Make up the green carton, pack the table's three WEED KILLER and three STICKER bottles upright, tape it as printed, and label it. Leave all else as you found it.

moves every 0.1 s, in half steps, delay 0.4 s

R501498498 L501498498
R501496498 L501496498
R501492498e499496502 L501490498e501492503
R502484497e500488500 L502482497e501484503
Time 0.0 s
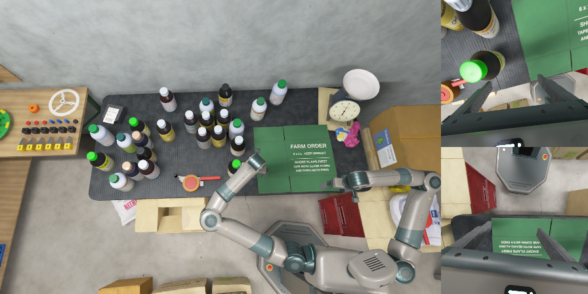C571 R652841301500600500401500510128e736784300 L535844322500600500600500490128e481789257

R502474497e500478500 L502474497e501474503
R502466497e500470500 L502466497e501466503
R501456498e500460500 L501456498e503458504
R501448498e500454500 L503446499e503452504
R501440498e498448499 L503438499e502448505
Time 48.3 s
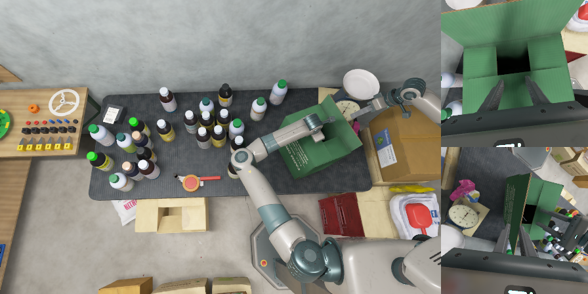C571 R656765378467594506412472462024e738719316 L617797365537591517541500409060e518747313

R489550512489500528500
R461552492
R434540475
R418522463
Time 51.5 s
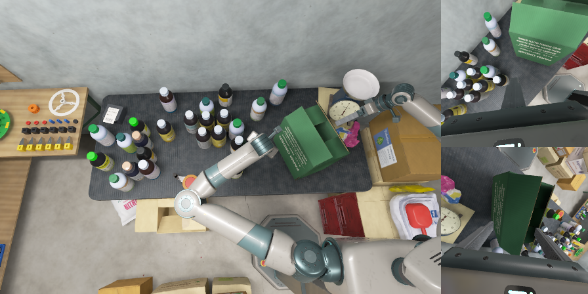C571 R648772373458591498417461460116e737726316 L538767341517592536581508442000e463723263

R538482485505492482500 L346468453503462506500
R538482485505492482500 L346468451503462506500
R538482485505492482500 L346468451503462506500
R537482484505494482500 L346468451503462506500
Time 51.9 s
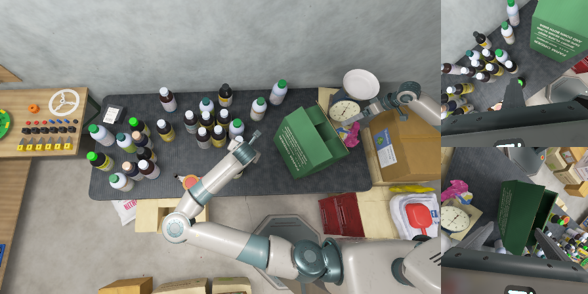C571 R654768372466594500416470456116e738722315 L514763334506592539591512459000e457716243

R538482485505494482500 L346468451503462506500
R536482486505492482500 L348468452503462506500e501472416
R537482487505492482500 L348468452503462506500
R536482486504492481500 L346468451503462506500
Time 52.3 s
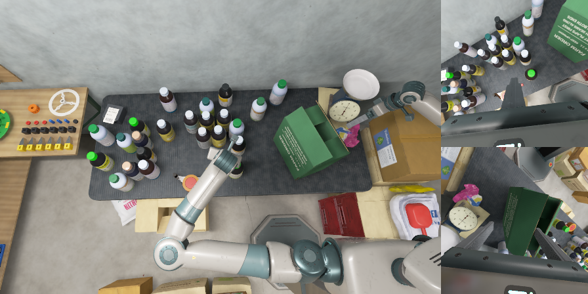C571 R659766370475597501415479452116e740718315 L490758327495591541597515478000e454709225

R537482484504492481500e503472499 L346468451503462506500
R536480486504492484500 L346468448503462506500
R538482485504492484500 L347468449502462508500
R536482486504492484500 L355468451502464508500e505494466
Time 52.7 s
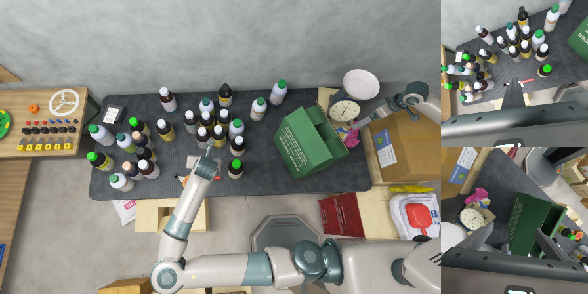C571 R665763368484599503415488448116e741715314 L467754320485590540598517498000e455704211

R527486488 L395476462502474505500e504496481
R517492494502498492500 L439486477503484504500e501502494
L475492488
hold
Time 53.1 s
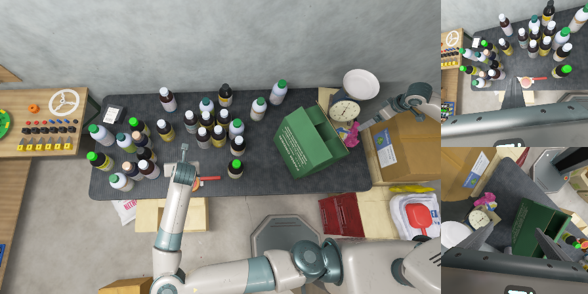C571 R670761366493600505417497444116e742711313 L443749313474589538596520518000e456701203

hold
hold
hold
L504498497
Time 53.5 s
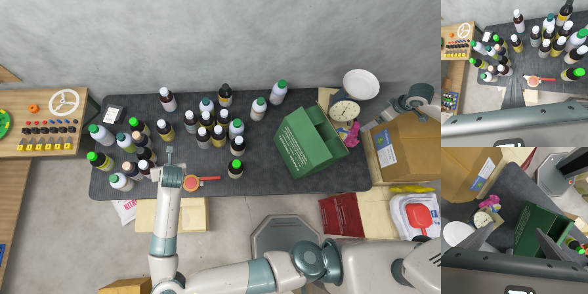C571 R672760366496600506418500443116e742710313 L435748310471588536595521525000e457701201

R502498497 L505498498
R505498496 L505496498
L505496498
hold
hold
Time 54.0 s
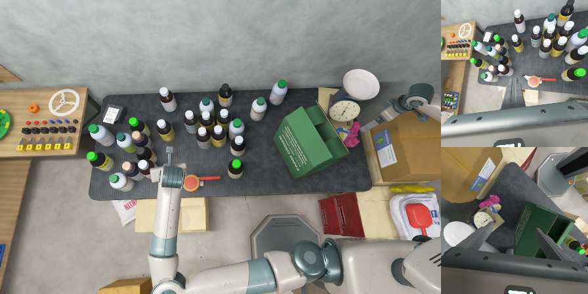C571 R672760365496600506418500443116e742710313 L435748310470588536594522525000e457701201

hold
hold
B503508496
B509522490
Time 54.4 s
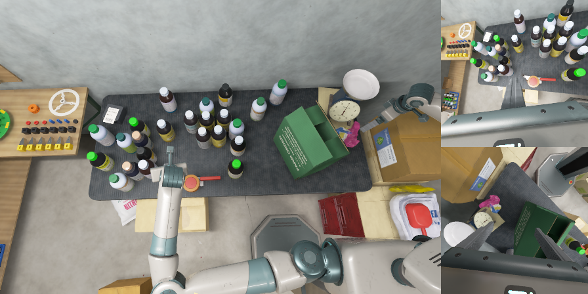C571 R672760365496600506418500443116e743710313 L435747310470588536594522525000e457701201

B516537483
B520546479
B522551477
B521549478
B518541481
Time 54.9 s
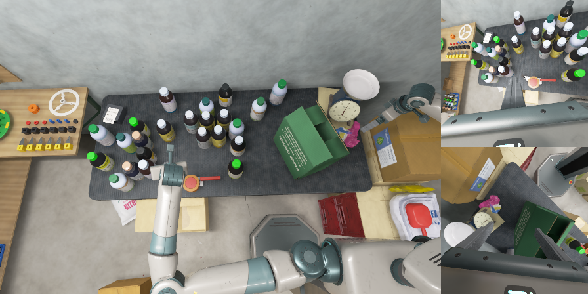C571 R672760365496600506417500445116e737710313 L434746315470588537595522523000e449701209

L513488489 B512527487
B505513493
B501509495
B501518491
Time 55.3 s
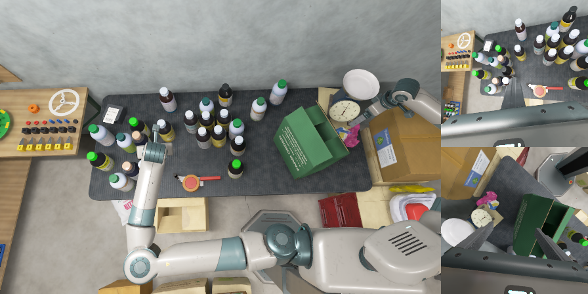C571 R657760372497600506413501450116e724710314 L417749337474589538596521517000e429701228

B504534484
B507546479
B508553477
B508553478
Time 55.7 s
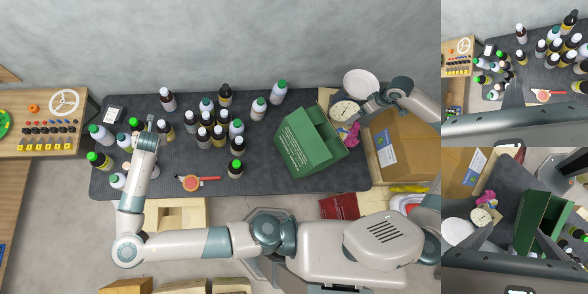C571 R658760372497600506412500452116e721710312 L417746342474588540596522515000e424701232

B507547480
B505535483
B503520489
hold
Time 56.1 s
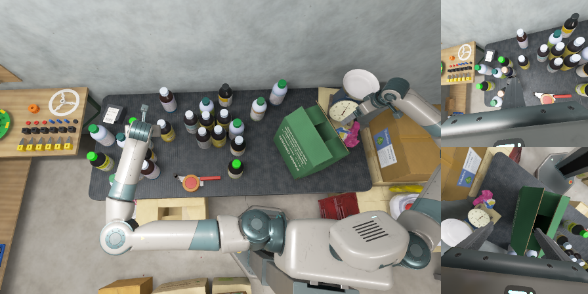C571 R646760373498600506409500457116e705710310 L403748358477588541597521509000e405701248

hold
hold
hold
hold
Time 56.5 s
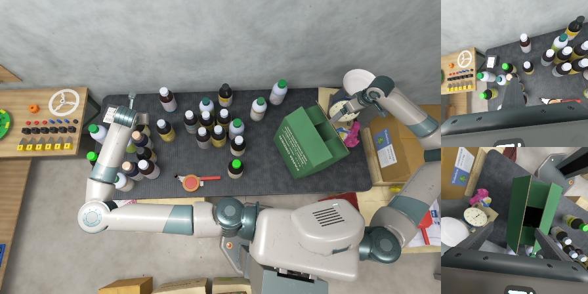C571 R640760373498600506408501461116e700710307 L397748368479588542598521505000e396701256

hold
hold
hold
hold
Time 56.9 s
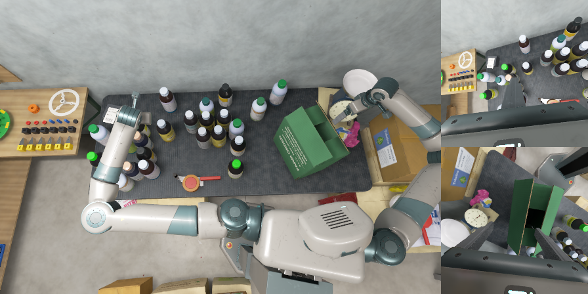C571 R641760373497600506408500461116e699710308 L399747367478588542597522505000e397701256

hold
hold
hold
L528530479491516504540
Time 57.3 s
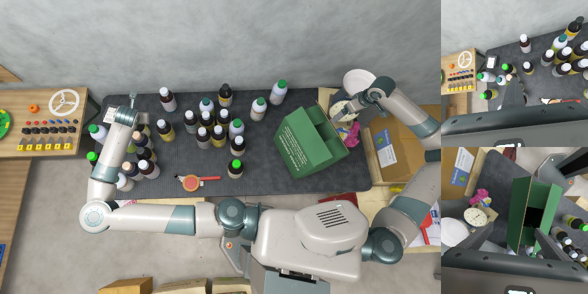C571 R640760373498600506408500461116e699710307 L397748367478588542598522505000e396701256

L557560459482534508540
L583586441474548513540
L592596434473554512516
L594600431473558512500
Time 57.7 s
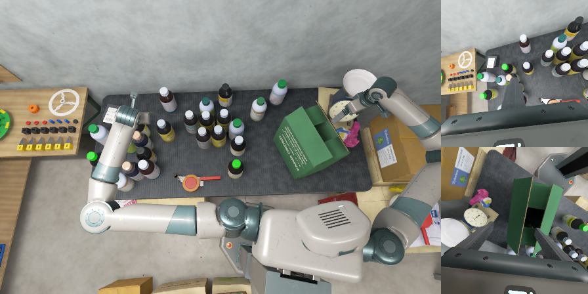C571 R640760373498600506408500461116e699710308 L398748367478588542598522505000e396701256

L593602433472558509500
L593602433472560509500
L594602434473560508500
L595602432474560506500e500514530
